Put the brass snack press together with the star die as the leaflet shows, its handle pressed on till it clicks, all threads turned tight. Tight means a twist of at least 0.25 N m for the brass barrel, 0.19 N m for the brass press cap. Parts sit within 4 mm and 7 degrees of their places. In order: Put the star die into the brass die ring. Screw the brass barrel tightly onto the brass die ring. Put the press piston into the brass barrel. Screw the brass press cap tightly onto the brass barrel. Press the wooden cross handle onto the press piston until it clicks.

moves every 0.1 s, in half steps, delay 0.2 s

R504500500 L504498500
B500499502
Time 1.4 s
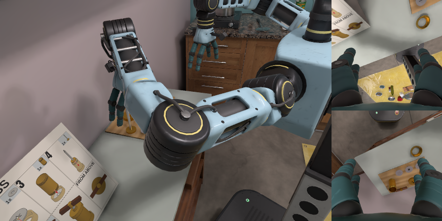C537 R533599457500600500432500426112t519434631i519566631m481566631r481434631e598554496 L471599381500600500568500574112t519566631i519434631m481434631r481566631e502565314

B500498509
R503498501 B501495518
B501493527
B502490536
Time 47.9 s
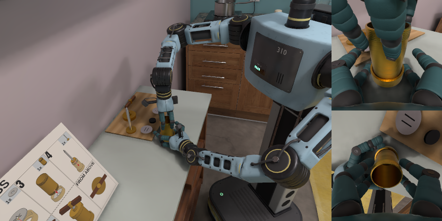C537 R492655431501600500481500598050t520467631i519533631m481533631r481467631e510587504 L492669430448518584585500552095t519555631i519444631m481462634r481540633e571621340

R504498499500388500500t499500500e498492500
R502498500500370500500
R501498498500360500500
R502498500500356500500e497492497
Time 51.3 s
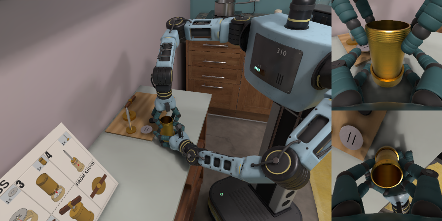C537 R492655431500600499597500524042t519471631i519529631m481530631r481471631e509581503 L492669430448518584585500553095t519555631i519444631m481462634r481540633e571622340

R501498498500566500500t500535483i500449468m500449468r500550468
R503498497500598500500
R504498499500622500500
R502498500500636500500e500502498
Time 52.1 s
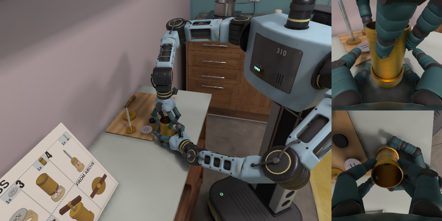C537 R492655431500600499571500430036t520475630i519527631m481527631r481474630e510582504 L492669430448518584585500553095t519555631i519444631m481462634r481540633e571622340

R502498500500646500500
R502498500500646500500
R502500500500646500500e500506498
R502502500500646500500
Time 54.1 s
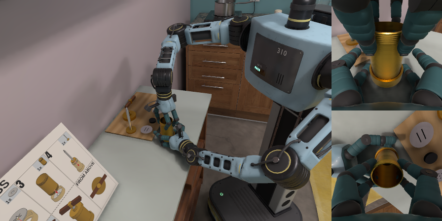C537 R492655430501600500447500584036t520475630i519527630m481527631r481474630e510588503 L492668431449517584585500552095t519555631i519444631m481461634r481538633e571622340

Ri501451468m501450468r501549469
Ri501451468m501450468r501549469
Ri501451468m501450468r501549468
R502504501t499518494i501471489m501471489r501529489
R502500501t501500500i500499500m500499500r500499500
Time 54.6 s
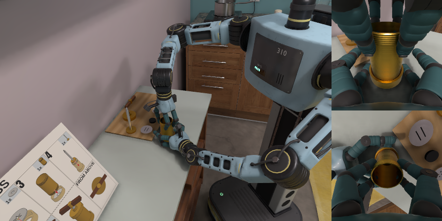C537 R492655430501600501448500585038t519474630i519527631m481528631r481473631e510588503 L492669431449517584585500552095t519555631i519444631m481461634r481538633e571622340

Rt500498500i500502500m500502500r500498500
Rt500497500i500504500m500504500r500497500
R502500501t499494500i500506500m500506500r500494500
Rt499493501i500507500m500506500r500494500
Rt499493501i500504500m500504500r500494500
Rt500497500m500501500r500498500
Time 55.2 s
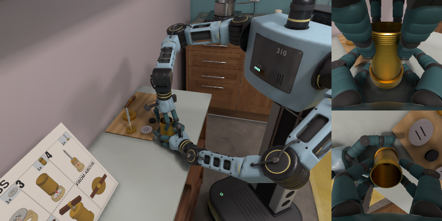C537 R492656431501600500448500585050t519467630i519533631m481534631r481467631e510588503 L492669431448518584585500552095t519555631i519444631m481462634r481538633e571622340

Rt500500501
Rt500501500
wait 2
R504488499e497488497
R504474499
R502448500
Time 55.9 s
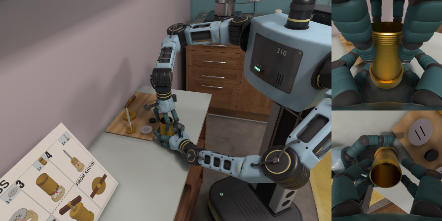C537 R492656431501600500448500585054t519465631i519535631m481535631r481465631e510587503 L492669431448518584585500553095t519555631i519444631m481462634r481538633e571622340

R498424500
R477404507
R450396516
R419410529500500500500
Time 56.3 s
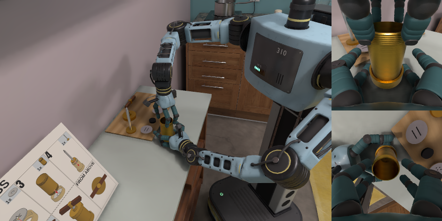C537 R492647431500600500448500585054t519465631i519535631m481535631r481465631e510583505 L492669431448518584585500553095t519555631i519444631m481462634r481538633e571622340

R394432537
R377456543
R371474545500498502500
R381488542e487490472
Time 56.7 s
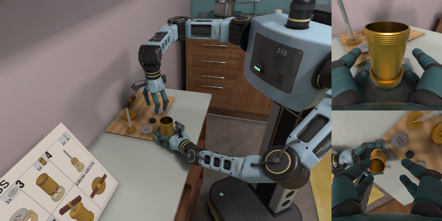C537 R475632437501600500448501585054t519465631i519535631m481535631r481465631e510579505 L492669431448518584585500553095t519555631i519444631m481462634r481538633e571622340

R398498538
R428506527
R457512516
R479512507
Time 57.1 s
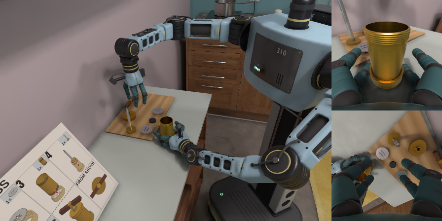C537 R458631443501600500447501585054t519465631i519535631m481535631r481465631e508578500 L492669431448518584585500553095t519555631i519444631m481462634r481538633e571622340

hold
hold
hold
hold
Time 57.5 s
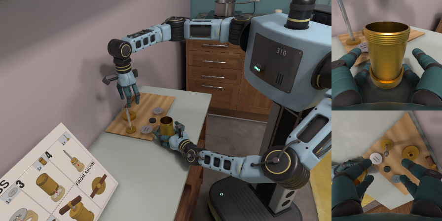C537 R454632444500600500447500585054t519465631i519535631m481535631r481465631e508578499 L492669431448518584585500553095t519555631i519444631m481462634r481538633e571622340

hold
hold
R503498497
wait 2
R501502498t500512500i500488500m500488500r500512500
R501508496
R501512496t500511500i500489500m500489500r500512500
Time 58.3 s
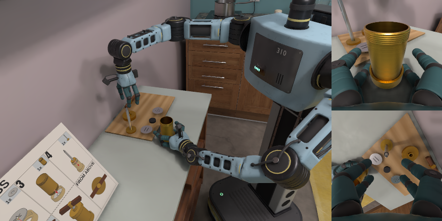C537 R454632444500600500447500585049t519467631i519533631m481533631r481467631e508578499 L492669431448518584585500553095t519555631i519444631m481462634r481538633e571622340

R501514496t500508498i500487497m500486497r500513497
R501514496t500502500i500497500m500497500r500503500
R501518496t500511497i500484495m500484495r500516495
R501526498t500499501i500502501m500501501r500498501
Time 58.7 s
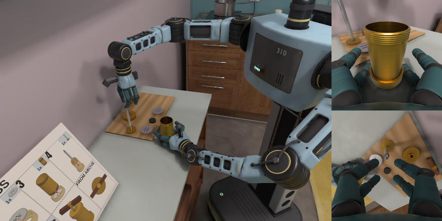C537 R453635444500600500447500585023t519480630i519519630m481518630r481481630e507579498 L492669431448518584585500553095t519555631i519444631m481462634r481538633e571622340

R501536498i500504502m500505502r500496502
R502542500
R502542500m500505501
R504534499
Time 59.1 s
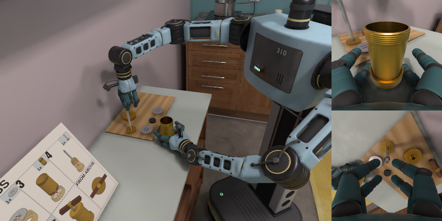C537 R453641443500600500447500585025t519479631i519520631m481520631r481480631e507581498 L492669431448518584585500553095t519555631i519444631m481462634r481538633e571622340

R504526499i500501500
R503514497
hold
hold
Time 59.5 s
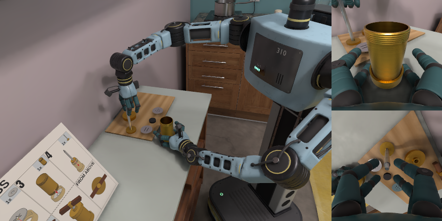C537 R453646443500600500447500585026t519479631i519521631m481521631r481479631e507584497 L492669431448518584585500553095t519555631i519444631m481462634r481538633e571622340

hold
Rt500504500i500495500m500495500r500505500
hold
Rt500505500i500495500m500495500r500506500
Rt500505500i500495500m500495500r500505500
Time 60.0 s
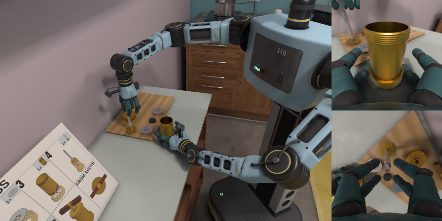C537 R453646443500600500447500585021t519482631i519518631m481518631r481482631e507584497 L492669431448518584585500553095t519555631i519444631m481462634r481538633e571622340

Rt500504500i500495500m500495500r500505500
Rt500505500i500495500m500495500r500505500
Rt500505500i500495500m500495500r500505500
Rt500505500i500500499m500495500r500505500
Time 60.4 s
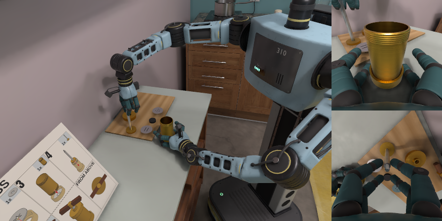C537 R453646443500600500447500585010t519487631i519513631m481513631r481488631e507584497 L492669431448518584585500553095t519555631i519444631m481462634r481538633e571622340

Rt500499500i500500499m500495500r500505500
Rm500495500r500505500
Rt500501500m500497500r500502500
Rt500506498i500494498m500496498r500505497
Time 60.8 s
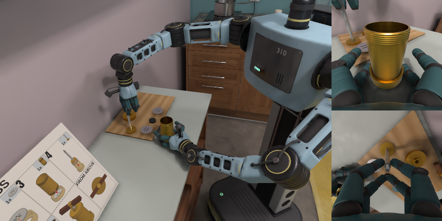C537 R453646443500600500447500585010t519488631i519514631m481507631r481493632e507584497 L492669431448518584585500553095t519555631i519444631m481462634r481538633e571622340

Rt500507498i500492497m500494497r500507496
Rt500505498i500493498m500496497r500505497
R502496500i500492498m500495498r500505498
R502486500m500495498
R504472499t500505498i500492497
R514446497r500506497
R529422493m500494497e501466512
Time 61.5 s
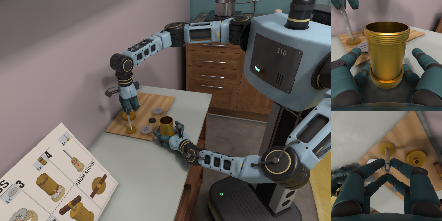C537 R453645443500600500447500585008t519490631i519513632m481507631r481494631e507583498 L492669431448518584585500553095t519555631i519444631m481462634r481538633e571622340

R556408485t500506498i500491496r500507497
R585406478i500489495m500492496r500508496
R611418472t500507497i500488495m500491496r500509496
R626432468t500508497i500487495m500490496r500510495
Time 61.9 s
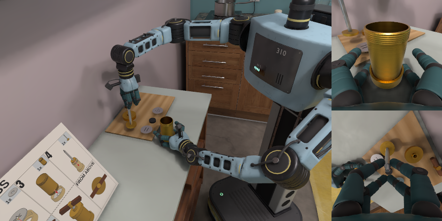C537 R459633442499600500447500585007t519490631i519513631m481507630r481494630e509578502 L492669431448518584585500553095t519555631i519444631m481462634r481538633e571622340

R634446467t500509496i500486494m500489494r500512494
R636454466
R624468469
R609482473e500492500
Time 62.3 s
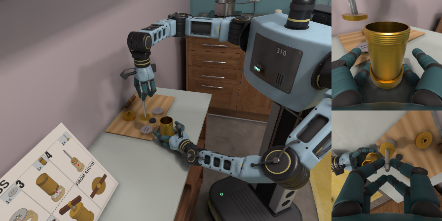C537 R479622437499600500447500585006t519490631i519513631m481506630r481495630e511575506 L492669431448518584585500553095t519555631i519444631m481462634r481538633e571622340

R575500480e500492500
R544512488e500498500
R521514495 Le498500500
R510508498500498498500
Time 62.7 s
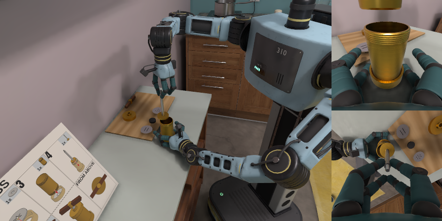C537 R495620433499600500447500585006t519490631i519513631m481506630r481495630e511574507 L492669431448518584585500553095t519555631i519444631m481462634r481538633e571622340

hold
hold
hold
R501502498
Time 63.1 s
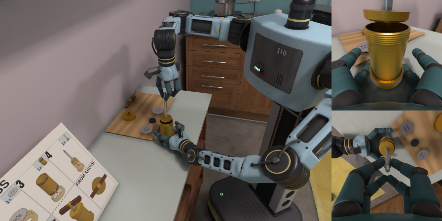C537 R496622432500600500447500585006t519490631i519513631m481506630r481495630e511574507 L492669431448518584585500553095t519555631i519444631m481462634r481538633e571622340

R500506500
R500512500
R500514500
R502518500
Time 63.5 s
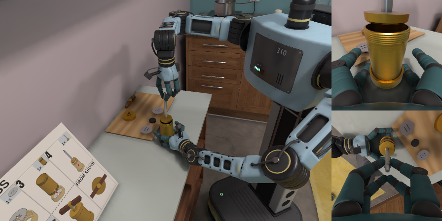C537 R496623432500600500446500584006t519490631i519513631m481506630r481495630e511574507 L492669431448518584585500553095t519555631i519444631m481462634r481538633e571622340

R501522498
R504532499
R504544499
R504556499
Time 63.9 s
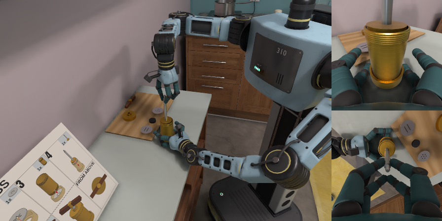C537 R496626432500600500446500584006t519490631i519513631m481506630r481495630e511576507 L492669431448518584585500553095t519555631i519444631m481462634r481538633e571622340

R503564497
R504564499
R502560500
R502548500
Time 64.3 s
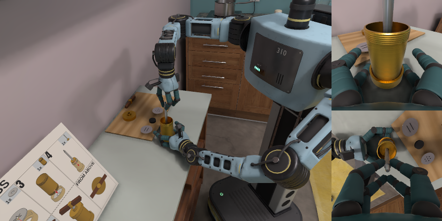C537 R496636432500600500446500584006t519490631i519513631m481506630r481495630e511580507 L492669431448518584585500553095t519555631i519444631m481462634r481538633e571622340

R504536499
R503524497
R504516499
R502508500
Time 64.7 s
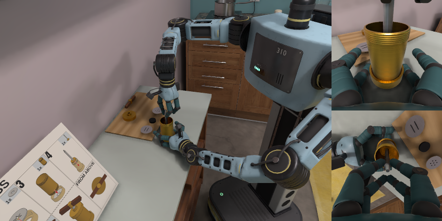C537 R496644432500600500446500584006t519490631i519513631m481506630r481495630e511583507 L492669431448518584585500553095t519555631i519444631m481462634r481538633e571622340

hold
hold
R504500499t500506498i500489496m500492497r500509496
Rt500502499i500496499m500497499r500503499
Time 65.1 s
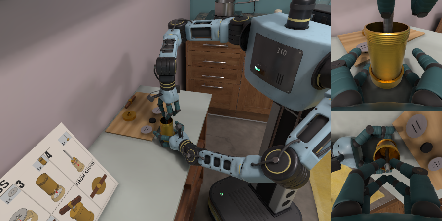C537 R496646432500600500446500584008t519489631i519513631m481507630r481494631e511583507 L492669431448518584585500553095t519555631i519444631m481462634r481538633e571622340

Rt500499500i500501500m500501500r500499500
Rt500497500i500503500m500503500r500497500
R502500500t500495500i500505500m500505500r500495500
Rt500489499i500511499m500511500r500487500
Rt500492500i500507500m500511501
Ri500503500r500491500
Ri500499500r500495500
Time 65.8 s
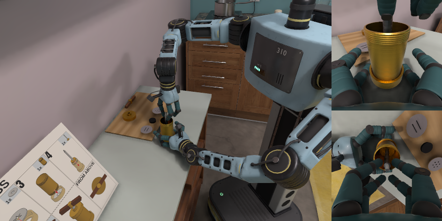C537 R496646433500600500446500584026t519480631i519522631m481516631r481484631e511583507 L492669431448518584585500553095t519555631i519444631m481462634r481538633e571622340

Rm500502500
hold
Rm500501500
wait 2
R501486498t500488500i500512500m500513500r500488500
R502470500t500478500i500522500m500523500r500477500
